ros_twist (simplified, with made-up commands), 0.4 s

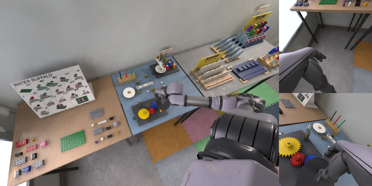R 315 -453 92, -17 6 -98, 96 -21 -18, 29, tips 15 24 124, 22 69 125, 5 68 124, -12 43 55, -28 40 51. L 76 288 52, -41 -34 -84, -86 -17 49, 96, tips 15 12 123, 26 -105 124, 5 -106 125, -16 -106 122, -40 -102 103. Base. Head -53 60. Camera 200 -53 856, 30 -40 -87, -80 -60 0

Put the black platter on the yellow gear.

right_twist: {linear: {x: 0.014, y: 0.111, z: 0.013}, angular: {x: 0.00, y: 0.02, z: 0.67}}
right_gripper: {position: 0.015}
right_thumb: {thumb_x: 0.000, thumb_y: 0.000, thumb_z: 0.000}
right_index: {index_x: 0.000, index_y: 0.000, index_z: 0.000}
right_middle: {middle_x: 0.000, middle_y: 0.000, middle_z: 0.000}
right_ring: {ring_x: 0.000, ring_y: 0.000, ring_z: 0.000}
right_little: {little_x: 0.000, little_y: 0.000, little_z: 0.000}
left_twist: {linear: {x: 0.000, y: 0.000, z: 0.000}, angular: {x: 0.00, y: 0.00, z: 0.00}}
left_gripper: {position: 0.096}
left_thumb: {thumb_x: 0.000, thumb_y: 0.000, thumb_z: 0.000}
left_index: {index_x: 0.000, index_y: 0.000, index_z: 0.000}
left_middle: {middle_x: 0.000, middle_y: 0.000, middle_z: 0.000}
left_ring: {ring_x: 0.000, ring_y: 0.000, ring_z: 0.000}
left_little: {little_x: 0.000, little_y: 0.000, little_z: 0.000}
cmd_vel: {linear: {x: 0.000, y: 0.000}, angular: {z: 0.000}}
head: {pan: 0.00, tilt: 0.00}
